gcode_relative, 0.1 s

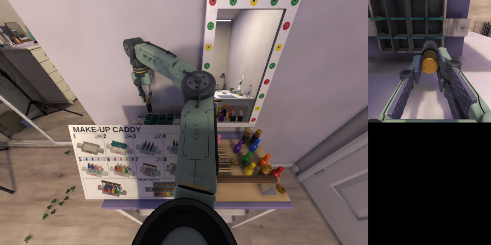R 819 207 177, -1 0 -100, 1 100 0, 23. Base. Camera 238 1 553, 72 0 -70, 1 -100 0

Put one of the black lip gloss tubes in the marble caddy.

G91 G1 X0.9 Y2.0 Z-4.2 A0.0 B0.0 C0.0 S19.0
